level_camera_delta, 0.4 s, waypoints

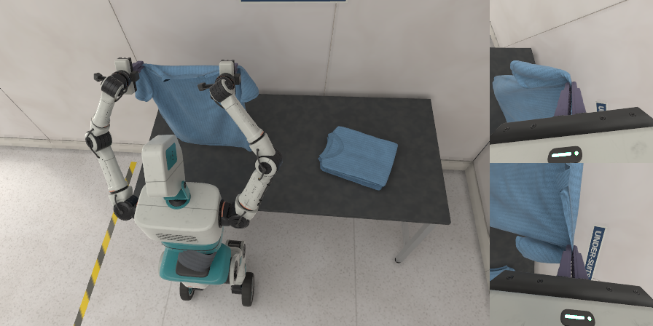R -140 1063 1073, 11 47 88, 6 -88 46, 3. L -527 1062 1120, 10 47 88, 5 -88 47, 4. Base. Camera 2553, -8 86 51, 100 9 0

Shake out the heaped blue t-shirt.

R500500500500500500503 L499500499500500500501 B500500500
